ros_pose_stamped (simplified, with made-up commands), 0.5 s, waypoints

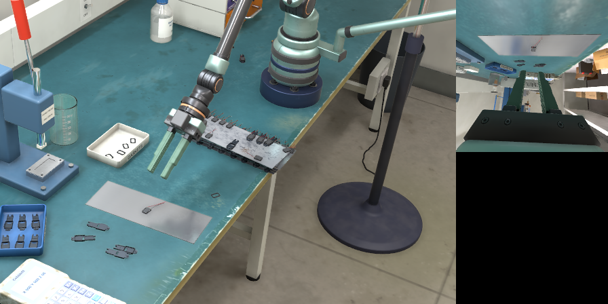R 626 30 898, 79 4 -61, -5 100 0, 25. Camera 1650 839 1898, -69 -43 -58, -58 81 9
pose: {position: {x: 0.6258, y: 0.0302, z: 0.8981}, orientation: {x: -0.022, y: 0.898, z: 0.010, w: 0.439}}
gripper: {position: 0.0253}

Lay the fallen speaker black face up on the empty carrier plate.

finished: true
